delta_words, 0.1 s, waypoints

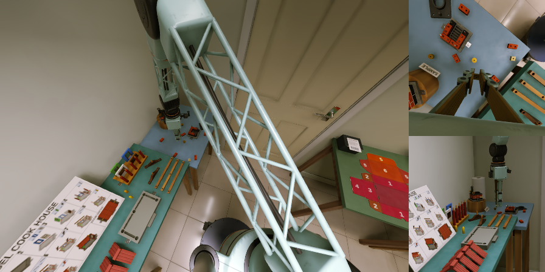R -187 840 574, -1 100 -1, 13 -1 -99, 16. Camera 944, 0 82 57, 100 0 0

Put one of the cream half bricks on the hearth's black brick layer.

R right 42 down 3 away 39 tipaway 1 cw 8 close 7
